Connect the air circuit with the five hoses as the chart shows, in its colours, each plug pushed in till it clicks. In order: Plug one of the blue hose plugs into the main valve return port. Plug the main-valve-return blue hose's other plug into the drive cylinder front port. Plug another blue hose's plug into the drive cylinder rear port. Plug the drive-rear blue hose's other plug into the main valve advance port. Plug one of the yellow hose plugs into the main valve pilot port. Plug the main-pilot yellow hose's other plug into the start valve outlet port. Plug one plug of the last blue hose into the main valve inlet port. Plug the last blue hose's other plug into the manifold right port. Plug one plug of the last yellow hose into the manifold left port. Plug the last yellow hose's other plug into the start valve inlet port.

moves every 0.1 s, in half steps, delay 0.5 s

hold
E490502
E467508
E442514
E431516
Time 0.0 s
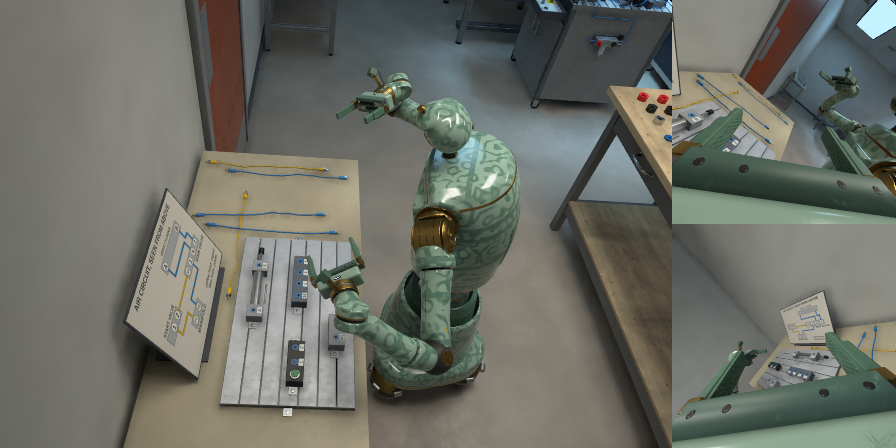C548 R525728565431507428435540565110e572776656 L513761466477507597588460524110e585799411

E443513
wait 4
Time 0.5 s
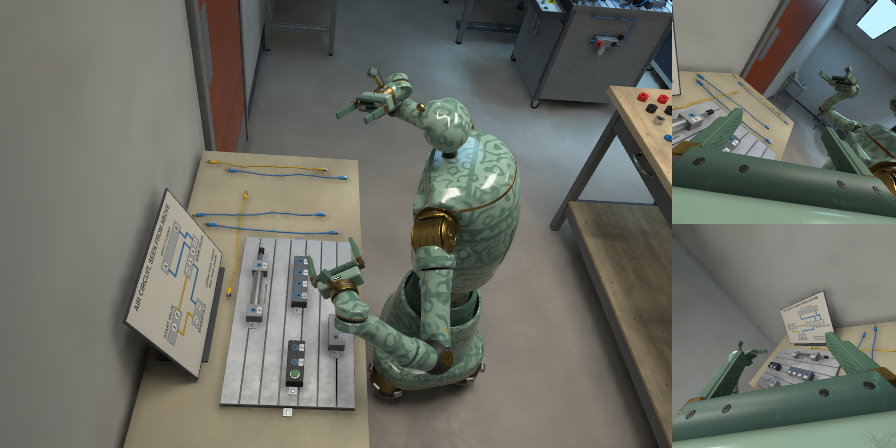C548 R525728565431507428435540565110e572776656 L513761466477507597588460524110e585799411

hold
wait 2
R502494499 L502494499
R504480499e503486495 L504480499e495492504
R506462498501500502500e510472491 L504464499501500502500e493478504
R508448498e511460488 L506450498e494464502
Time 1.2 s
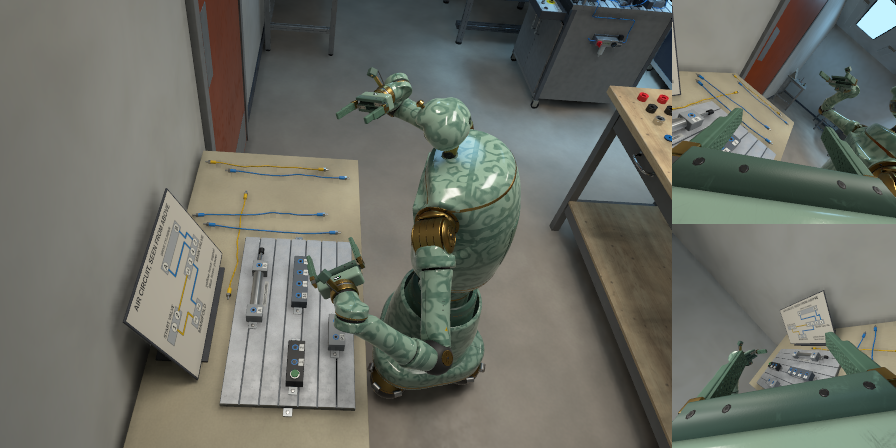C548 R525728565431507428435540565110e572776656 L513761466477507597588460524110e585799411

R506444498e509454489 L504444499e491458498
R500450500e512456490 L501448502e493456498
R498456501e515460493 L501456502e499456496
R501460502e515464493 L500460500e501460498
R501460502e513464494 L500460500e498460499
R498462501e513464494 L498460501e498460499
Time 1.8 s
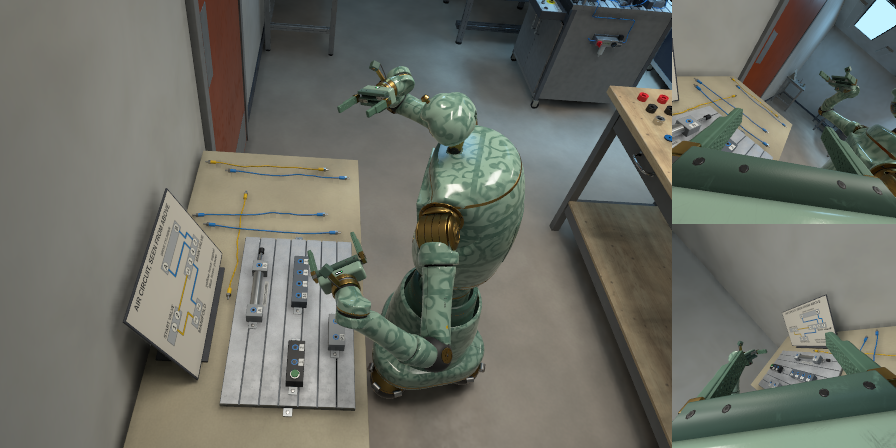C548 R526719564431506428435539565110e574767653 L514752465477507597589460524110e583793411

R496472501e515472493 L498470501e502462499
R496486501499500498500e513486496 L498486501499500498500e504476501
R498498501
hold
hold
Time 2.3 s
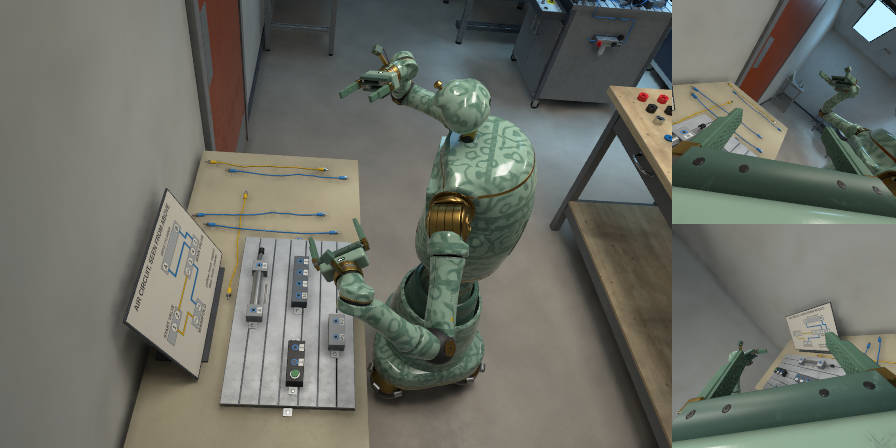C548 R526707565431506428435539565110e577757651 L514740465477507597589460524110e582781411

hold
hold
R504498499
R505498496499496502500
R510496491499492502500
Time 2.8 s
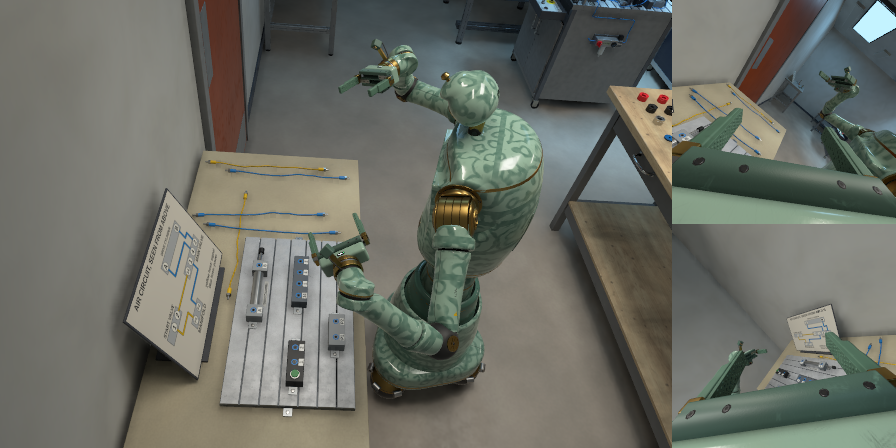C548 R524705565431507428436540565110e579755651 L513738466477507597588459524110e583778411

R517494487499488502500e503500503
R523492480497484505500e506498507
R531490478493480506500e507502504
R535488477492476507500e507506504
R541482477488474510500e509506503 L500500500
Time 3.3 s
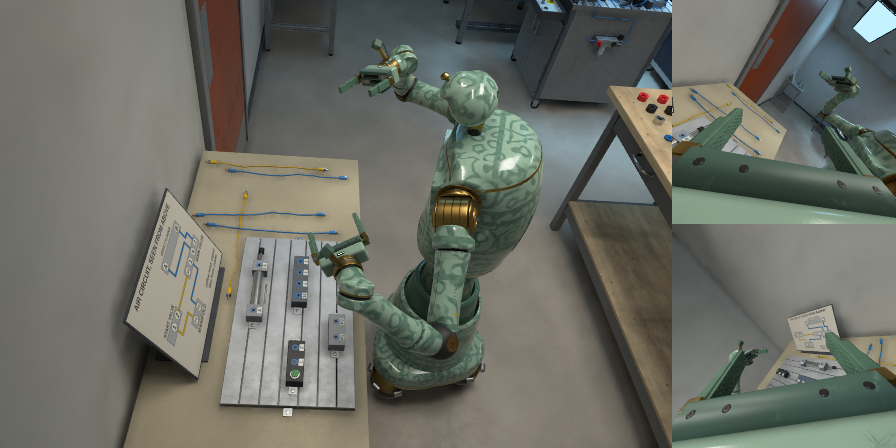C548 R525705564433506426434540564110e579756650 L513737466477507597588459524110e583778411

R546476478484472509500e510508505
R549468481480472508500e510508505
R548462488474472510500e510510505
R547454496467474510500e512510505
R540448509462476505500e512510505
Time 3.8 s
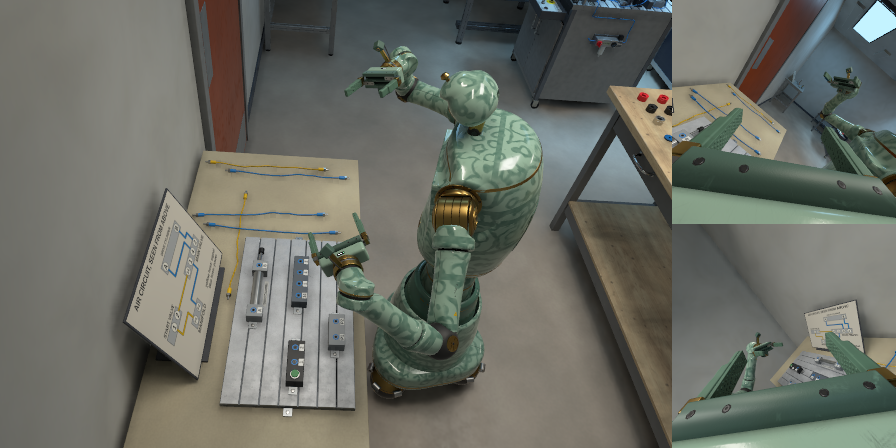C548 R533703559447499415422539549110e581756652 L513737466477507597588459524110e583778411

R533442519457480503500e514510504
R521440534454486499500e514512504
R506440546451494496500e514512504
R488444558447500491500e514512504
R468454568447508484500
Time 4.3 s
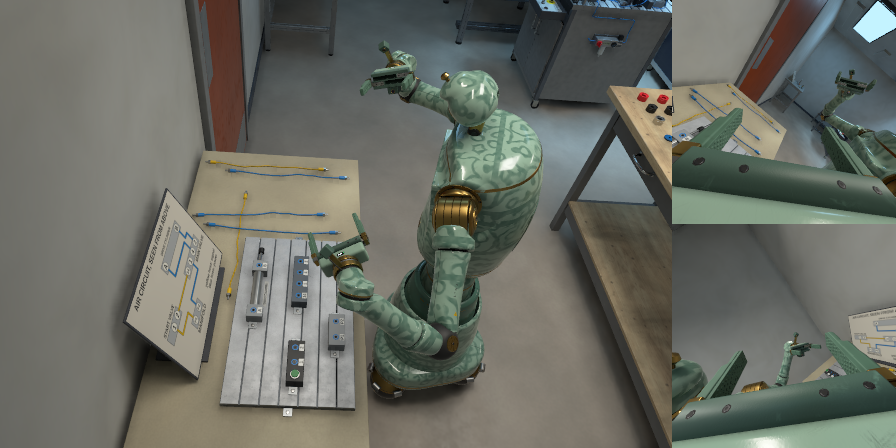C548 R545693556470474408410539518110e584758654 L513737466477507597588459524110e583778411

R450468576449516476500e516512504
R432486581453522468500e516510504
R418512583459528462500e516510506
R410538581465532454500e516510506
R408562578474534447500e516508506
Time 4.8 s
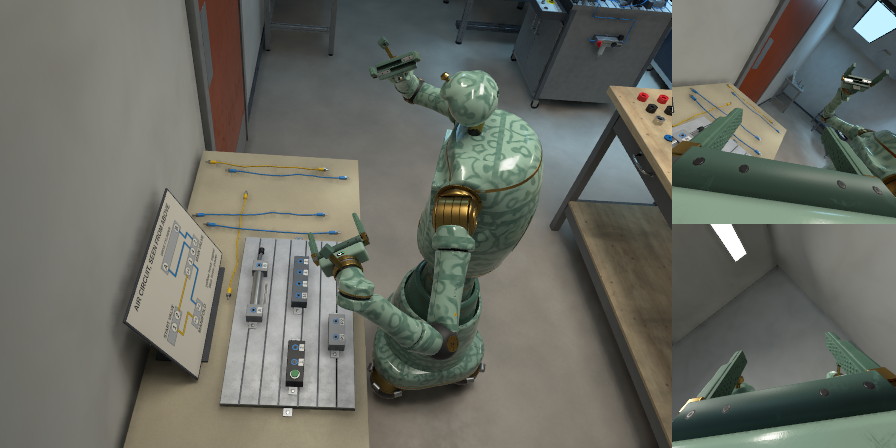C548 R547677567475438426411545492110e588760655 L513737466477507597588459524110e583778411

R412584570483536443500e516506506
R418608562492536438500e516504506
R432624552499532435500e516504506
R449636545507526433500e516504506
R467642535515522433500e514502506
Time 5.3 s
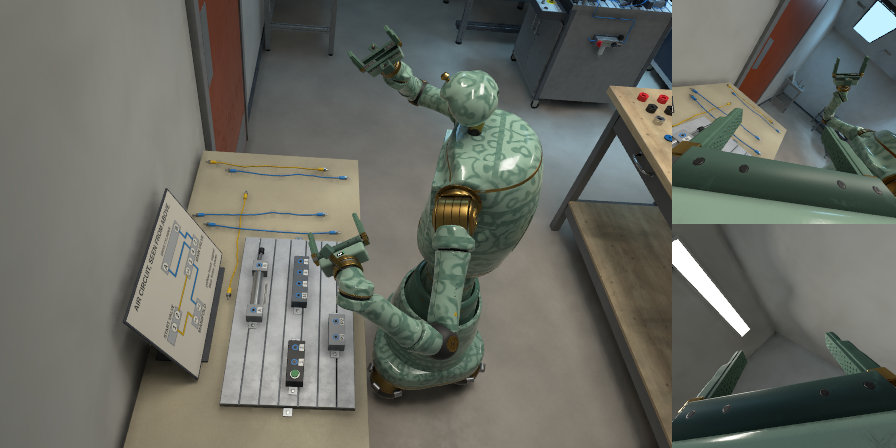C548 R527679589438431462429569490110e593763657 L513737466477507597588459524110e583778411

R485642527520516435500e514502504
R502636520525510436500e512502505
R515630516527504438500e509500503
R527618513527500444500e509500503
R534604509526496448500e507502504
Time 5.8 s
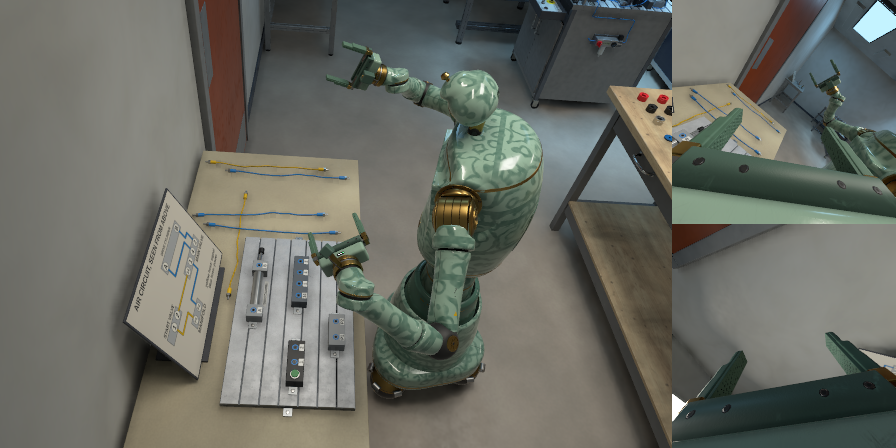C548 R508711603403478487477597503110e598764658 L513737466477507597588459524110e583778411

R538592507525492453500e507500504
R540578507523490458500e507498504
R539566505521490465500e505498503
R537554504518488470500e505500503
R532542503513490475500e504500501
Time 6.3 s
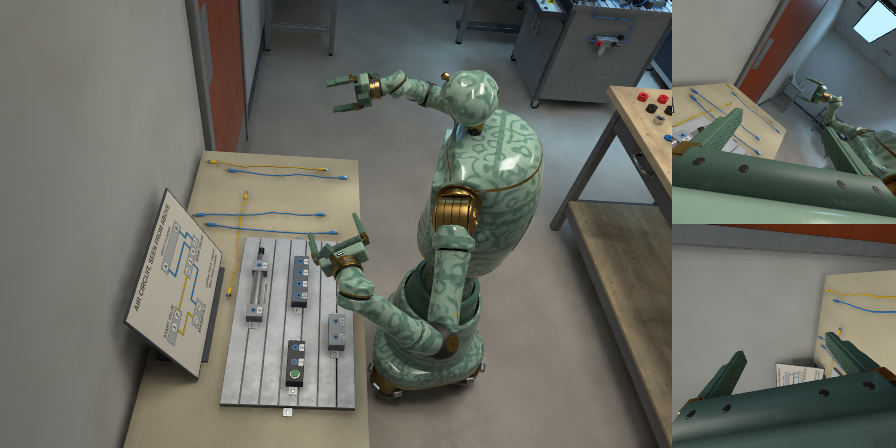C548 R511746608406534494531591527110e601765659 L513737466477507597588459524110e583778411

R526530503511492480500e502498501
R518520503508494485500e501498502
R511512503504496493500
R504506501501498498500
hold
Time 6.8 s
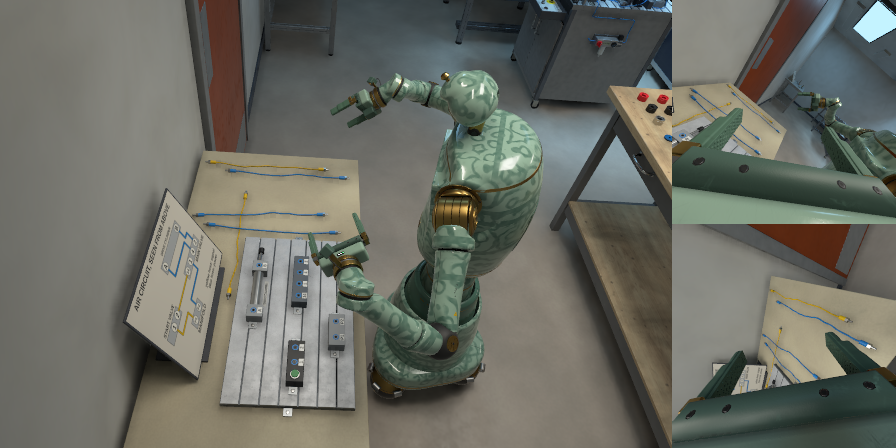C548 R521765609423564496555569548110e603766660 L513737466477507597588459524110e583778411

hold
hold
L501498502501500502500
L499492504503500503500
L494486508508500506500
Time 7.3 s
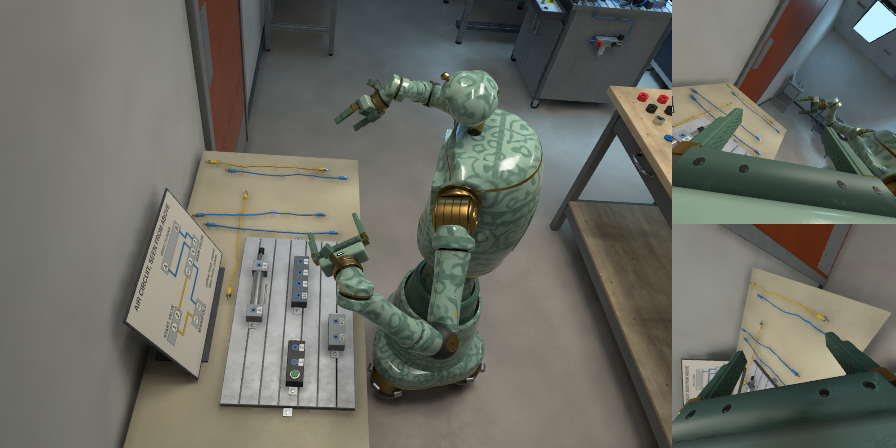C548 R524769610429570496558561553110e604765660 L513737466477507597588460524110e583778411

L489478514513500509500e490504503
L487470519518500511500e489502503
L485460521523500514500e483506507
L482452522528500517500e478508511
L477446521532498516500e476510511
L473440521538496514500e473510514
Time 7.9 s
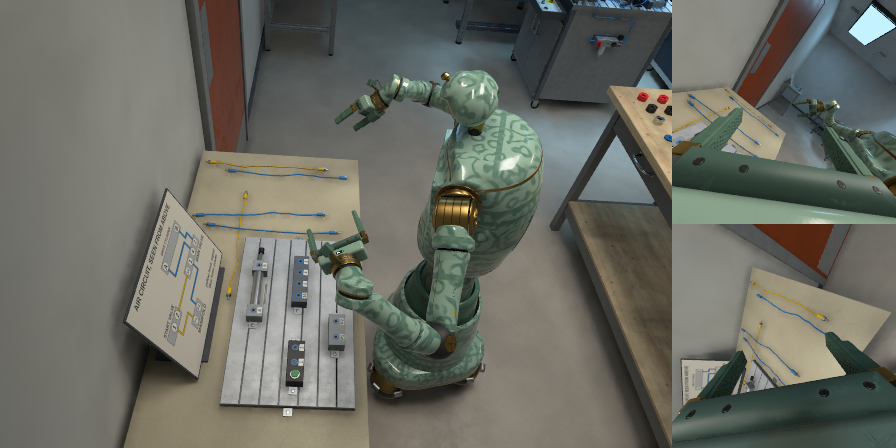C548 R524769610429570496558562553110e604765660 L512735467477501597590462522110e582779411

L468434518541494513500e470512517
L463432515544490508500e468512518
L455434511546488501500e466510519
L446438508549486496500e463510522
L438448508547484488500e459508525
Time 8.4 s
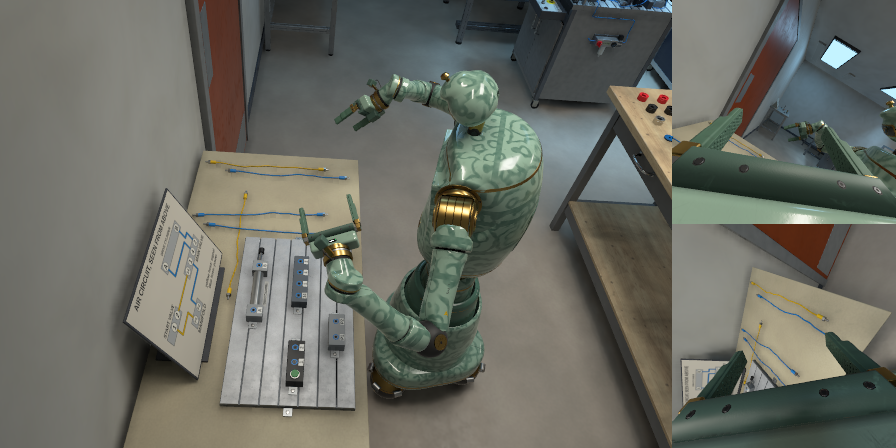C548 R524769610429571496558561553110e604765660 L506721473478472594594470513110e575781414

L428462511544484479500e459506525
L419478516539484471500e457502523
L413498522531484464500e457500525
L410518535522484454500e457498525
R502498499 L414538549514486448500e457494525
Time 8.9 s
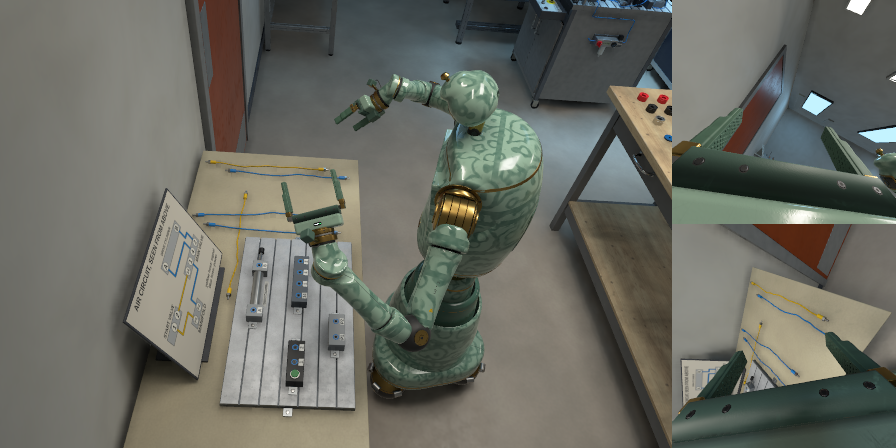C548 R524769610429570496558561553110e604765660 L493705477469438572593465510110e565782419

L420558562505488446500e457492523
L429580578491492442500e457488523
L446592583481494443500e457484523
L466602589471498444500e459480523
L485608590463502446500e460476520
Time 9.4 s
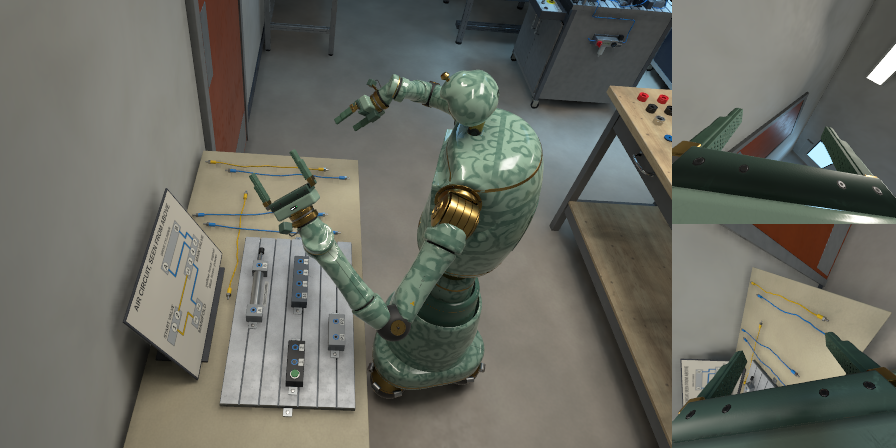C548 R524769610429571496558561553110e604765660 L470705484438439548573433509110e553782426

L505612586458506450500e462474520
L521612577451508454500e464474519
L532608566446512460500e466472519
L540600551445514464500e469472516
L546590534447514470500e471472515
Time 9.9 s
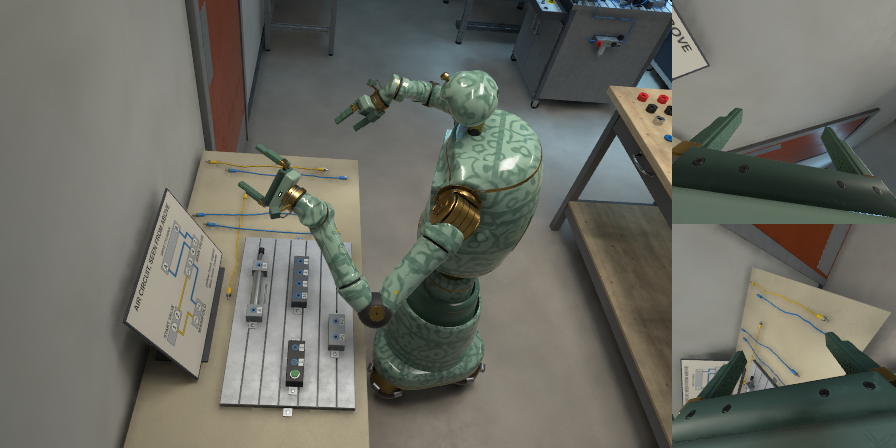C548 R524769610429570496558561553110e604765660 L456730507415486552531409527110e542778433

L549580523447516476500e475474514
L545570511450516480500e477476513
L540556502453516483500e479478513
L537546497459516487500
L532536495466514489500
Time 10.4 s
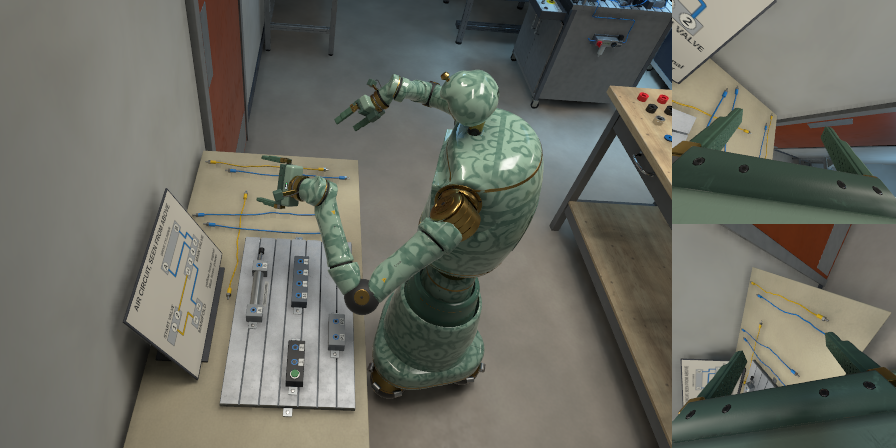C548 R524769610429571496558561553110e604765660 L464758523425541552506425566110e533772438

L525528494470512492500
L519520494477508494500
L513512494484506496500
L507506496491504497500
hold
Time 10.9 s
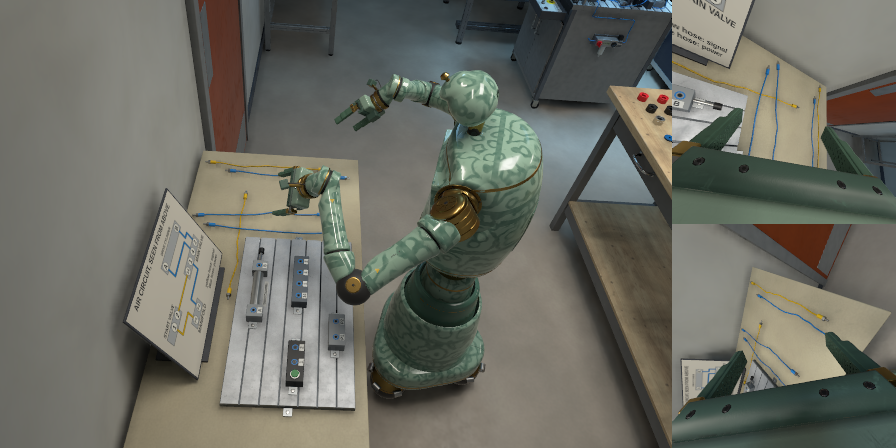C548 R524769610429570496558562553110e604765660 L475774524439569539509457590110e529766440

L502500499
hold
hold
R498502499502500499500 L505502509507490496500
R493506498504498499500 L510508518516480489500
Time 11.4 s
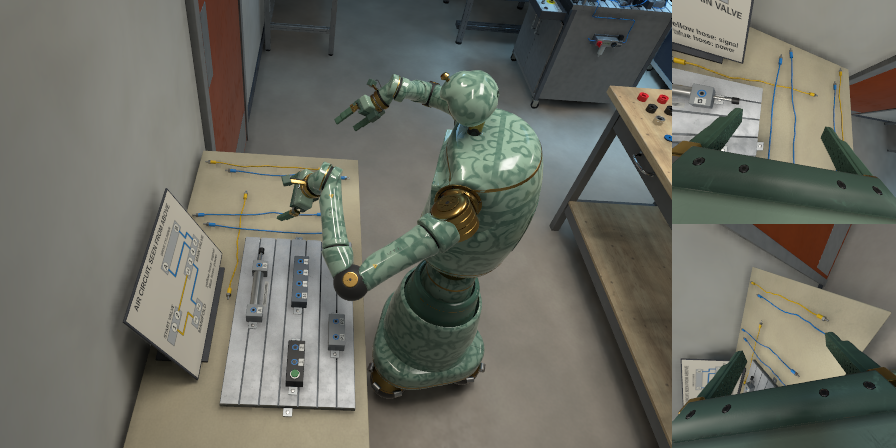C548 R524769610429570496558562553110e604765660 L478777523443576532512469594110e527764442

R491512497506498500500 L517514530527466479500
R489514497507498502500 L523518541536454473500
R484518496509498502500 L525520547539446470500
R480522496511498501500 L527520548541444469500
R477526492513496500500 L528520550542442466500
R477528492513496500500 L528520550540442467500e502530548
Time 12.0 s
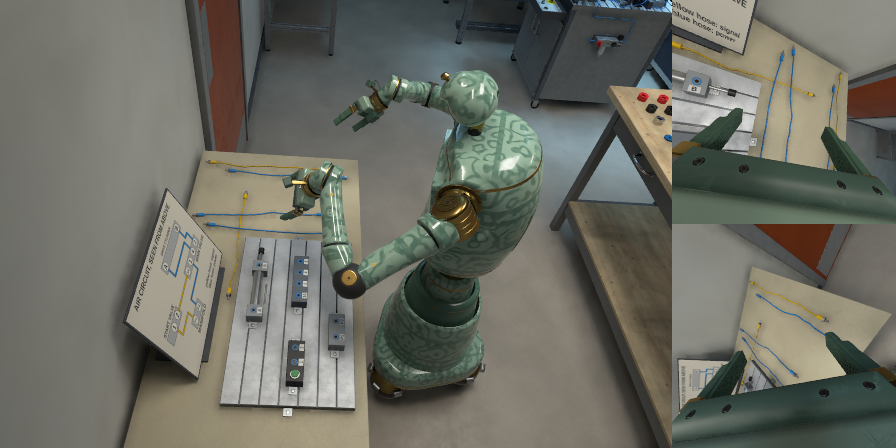C548 R523770609429571497558560555110e602766659 L480779527445577533495458591110e526766445

R475530493515496500500 L528522550540440465500
R475530493515496502500 L528522550538440466500
R474528491515496502500 L528522550537440464500
R477526492513496500500 L527522548537440464500
R479522494511496501500 L527520548535440464500
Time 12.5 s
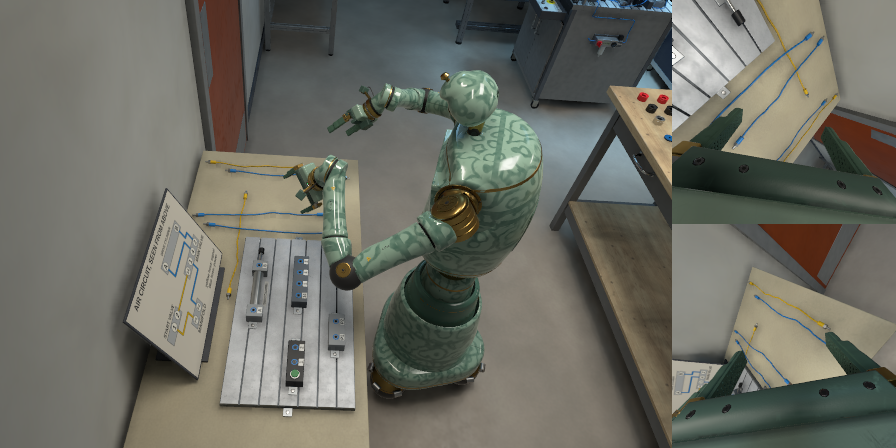C548 R517777608429571502556554563110e598771655 L486785540451580535440440553110e525772456

R484520494509498502500 L529520548533440465500
R487516498508498500500 L526518546531444466500e517530549
R491512497506498500500 L523516541527450471500
R493508498504498501500 L517512528519464480500
R495504497 L511506516511478486500
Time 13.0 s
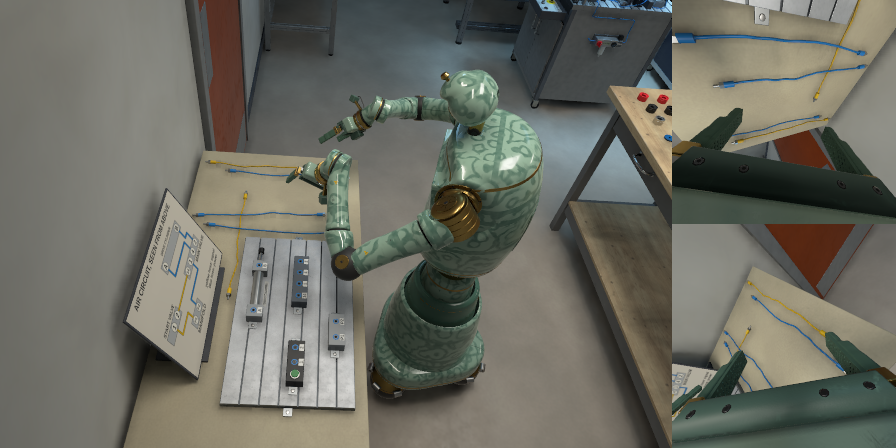C548 R510785606429570509553546571110e594776650 L493791553458582538410459490110e527779469

R499502498502500499500 L506502507
L502500501502498499500
hold
L500498500
hold
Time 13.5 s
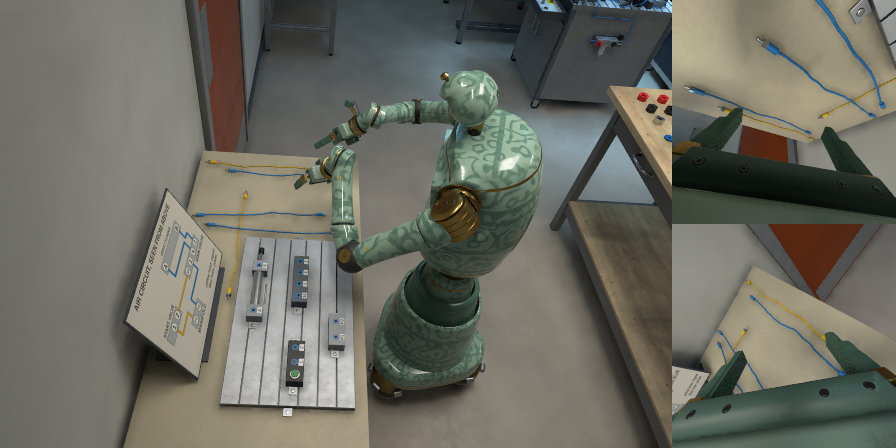C548 R507788605429569511552542574110e592777648 L499795563463584540415487448110e530785479

hold
hold
L502498499
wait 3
B502501505
B506501513
B511502521
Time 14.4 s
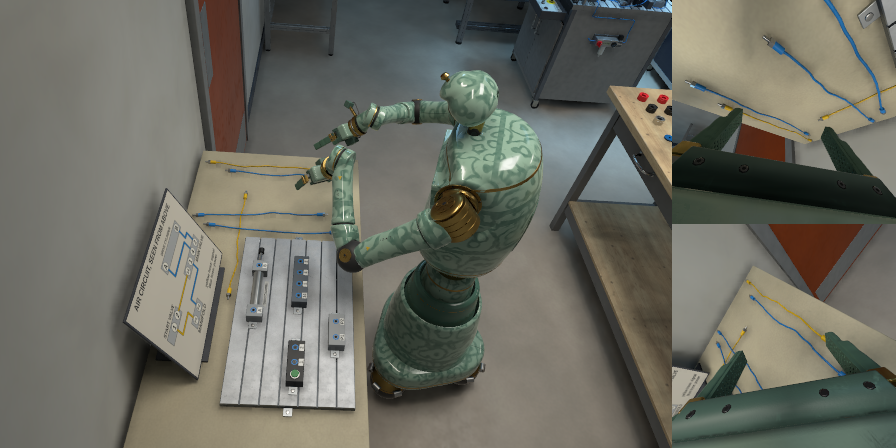C548 R507788605429569512553541574110e592777648 L499795563462584540416487447110e531785479

L498500501 B515504529
R498500499 B518505537
B520505543
B522506546
B524506548
B524506550
B523506548
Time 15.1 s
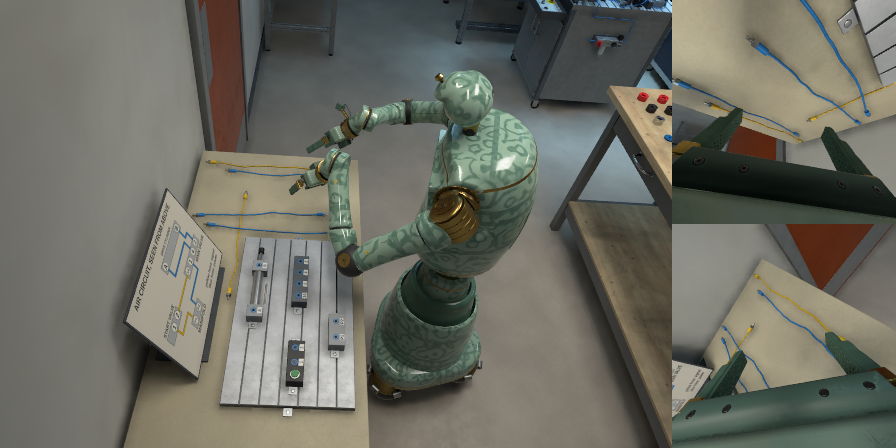C548 R496788597428569506547541578110e575777645 L491795554460584537420487441110e529785471

B522506545
B520505540
B517504535
B513503527
B509502518
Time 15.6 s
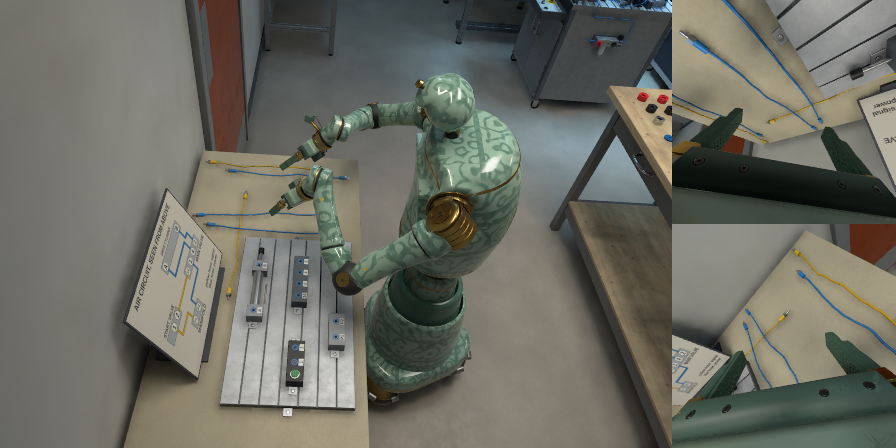C548 R473788572428569494532541585110e542777634 L476795529454584529432487428110e528785454

L504498500500500500500 B505501509
hold
hold
hold
L500498500
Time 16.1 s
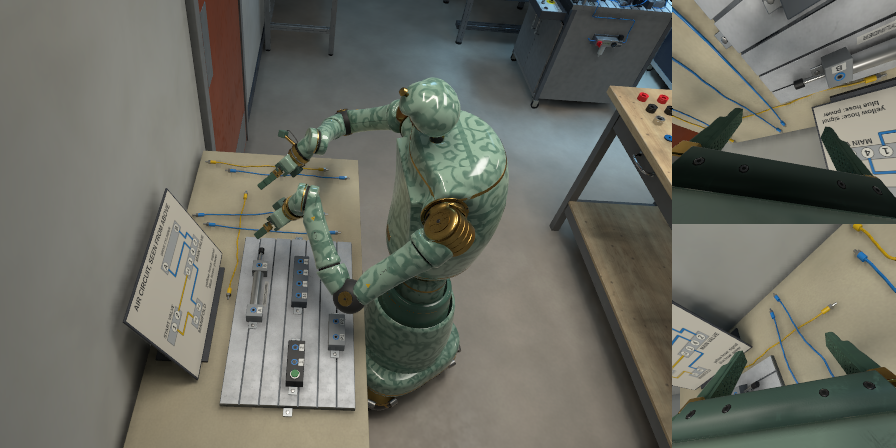C548 R460788552430569485521541589110e522777623 L468795510450584523441488420110e529785443

hold
hold
R496502504 L513508509503496488460
R489504505502498498500 L524520520507490475460
R481508510504496496500 L539534536508484459460
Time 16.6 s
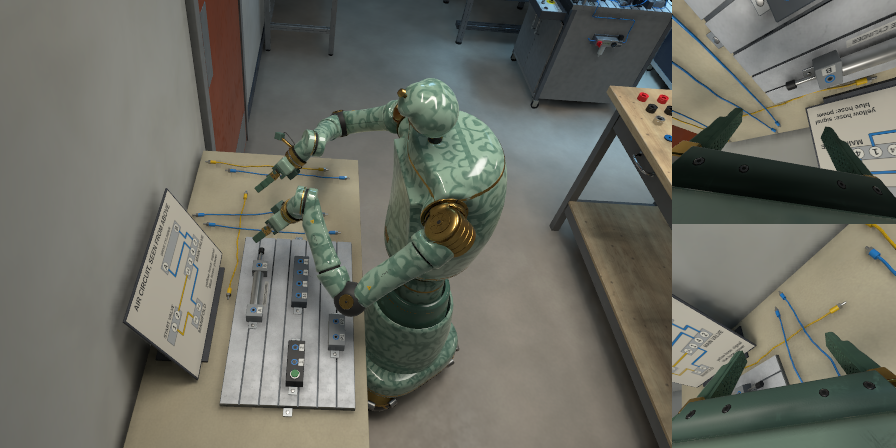C548 R459788551430569484520541589110e521777623 L467795508450584523442488419110e529785443

R475510512505494494500 L554544545509478445460
R468514515505494494500 L563546550506474436460
R464516517505492494500 L567544553502470434488
R460518520505492492500 L571538551497470431500
R460518522505492492500 L574528547491470433500
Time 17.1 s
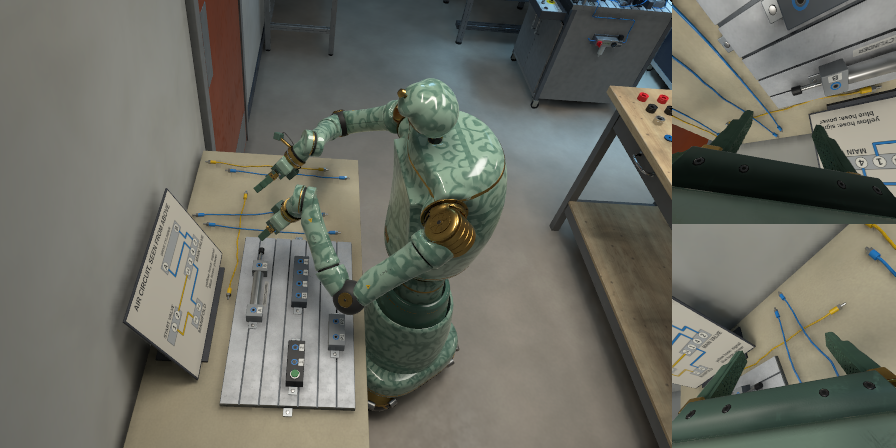C548 R457789551430570484520540589110e521777623 L471798511460589524445498416070e527784447

R462516518507492495500 L576516546482470434500
R466514517505492494500 L578508542476472435500e477462554
R473512513503494494500 L575504538472474441500e482466557
R479508512502496496500 L565500533473478449500e487472553
R485504507502496498500 L546498523479486464500
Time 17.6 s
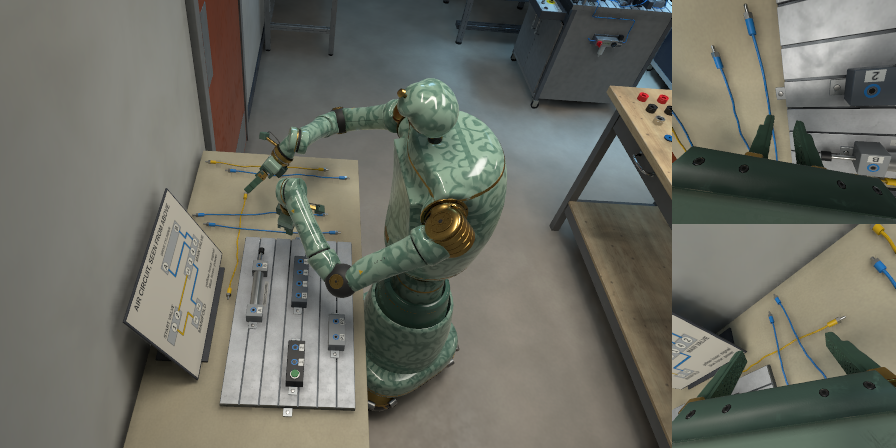C548 R447794556436575483516535592110e520774624 L488810525511597522477524406028e520778458

R489502505 L529498515486492479500
L515498508493496491500
R500500500502500500500
hold
R502500500500500500500
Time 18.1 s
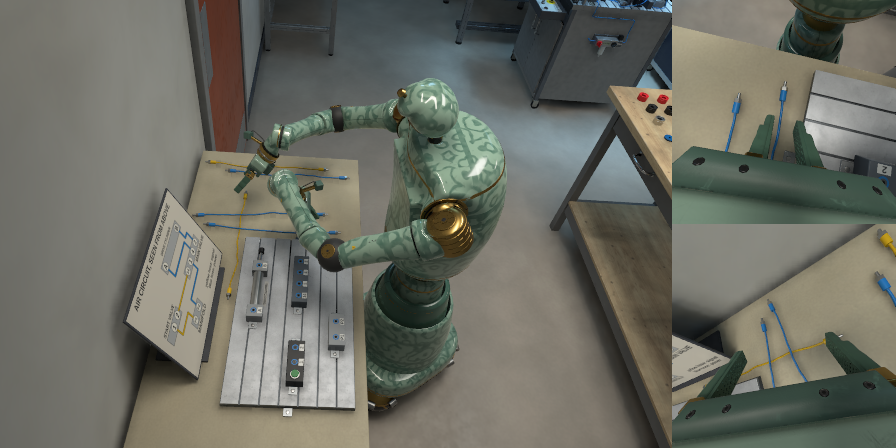C548 R439797560441579482512530595110e518773623 L507812536557582509509505401028e516769471

hold
L504502500500500496500
R500498500 L516518502502500484500
L530536503505502472500
L540550506506502464500
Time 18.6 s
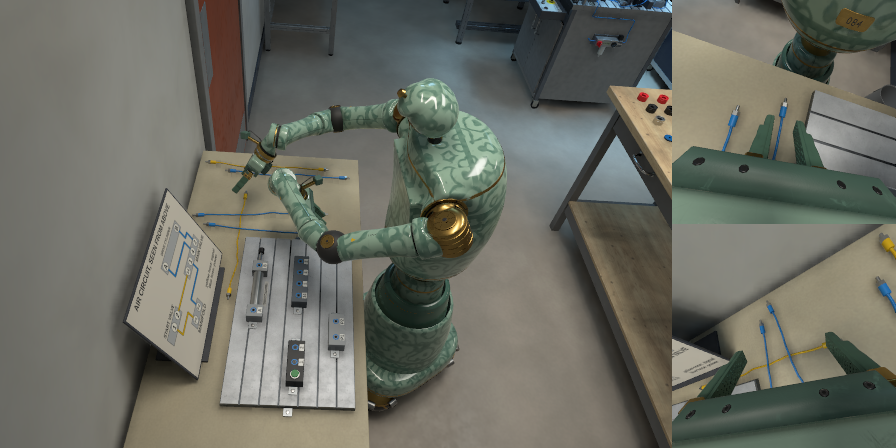C548 R438798560441579483511529595110e517772623 L510812537562578507512500401028e516768473

L544554506506502464500
L532546503502502476500
L516532500
L508516499
hold
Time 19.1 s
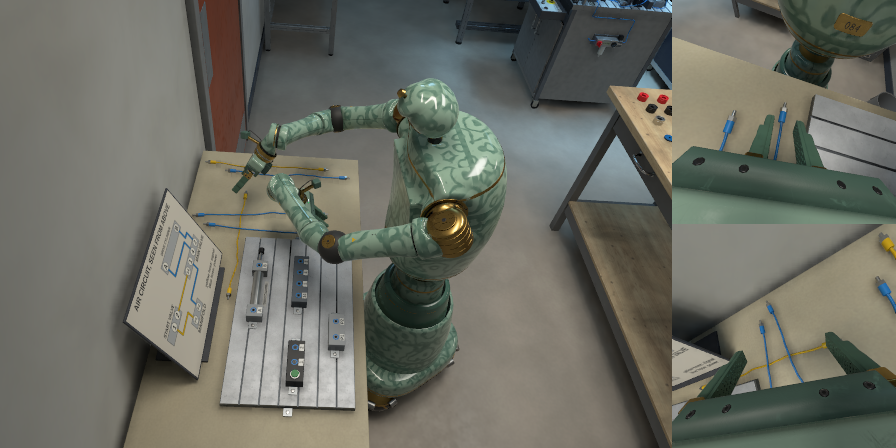C548 R438798560441579483511530595110e517772623 L514817537572568508511500401028e519773477

hold
hold
L500504500
L502508498
hold
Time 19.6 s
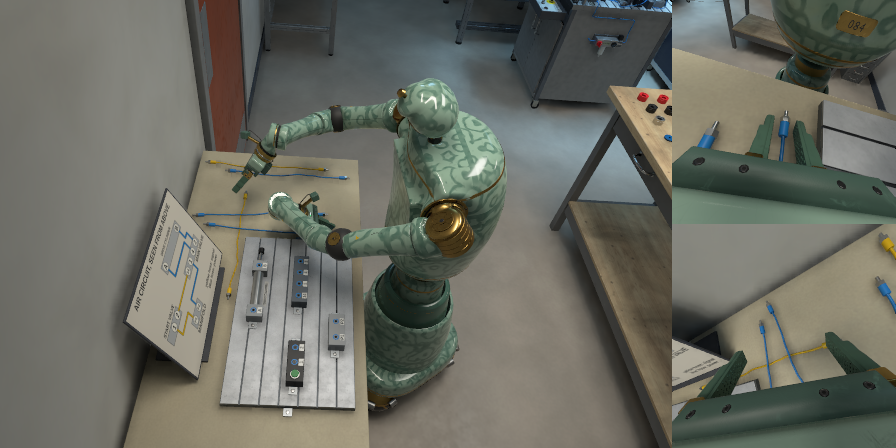C548 R438798560441579482511530595110e517772623 L520826538582557508510500400028e522777482

L504506498500500500500
hold
hold
L502504500500500500472
L502502500
hold
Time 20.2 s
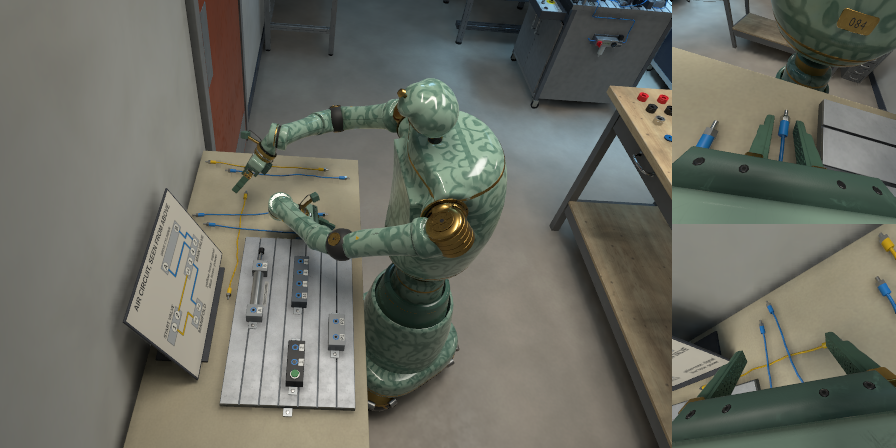C548 R438798560441579482511530595110e518772623 L519827538582557508510500401028e522776482

hold
hold
hold
hold
hold
R497502492504500500460 L502484502499500512500
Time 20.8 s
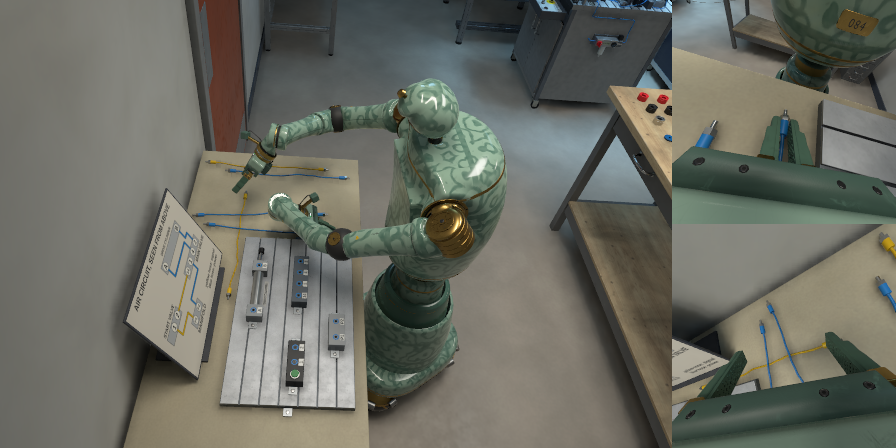C548 R438798560441579482511530595110e517772623 L519827538582556508510500400012e522776483

R490508483508498499460 L502468502498500524500
R483512470510498499460 L496464502498500540500e489500447
R476518461514498497460 L489474505499500552500e494502457
R470524453518494500460 L483488510498502562500e497500470
R467528449520492502460 L481498512498504566500e498502482
R467532447520490506500 L479502512497504568500e501502490
R469532449517486508500 L477502512496504566500e500502498
